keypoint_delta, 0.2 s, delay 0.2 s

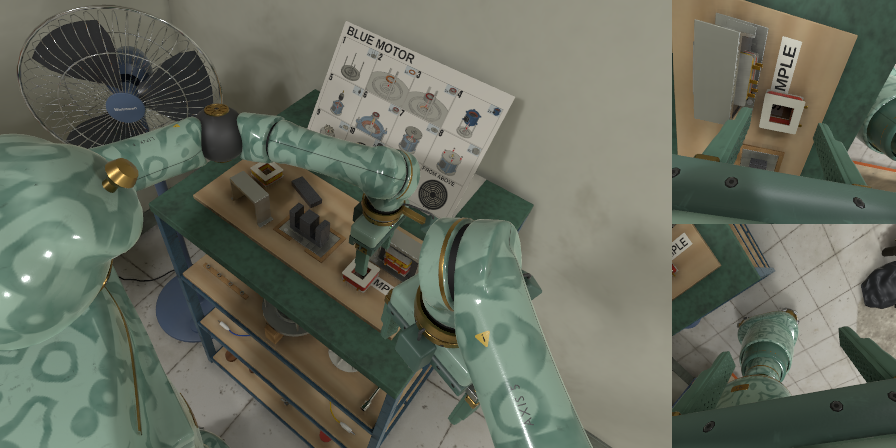R 127 529 222, 0 100 0, 57 0 -82, 110. L 105 720 518, 0 100 0, -60 0 -80, 66. Camera 823, 4 77 63, 100 -5 0

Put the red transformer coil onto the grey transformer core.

R500500500 L500535500498499499498500499
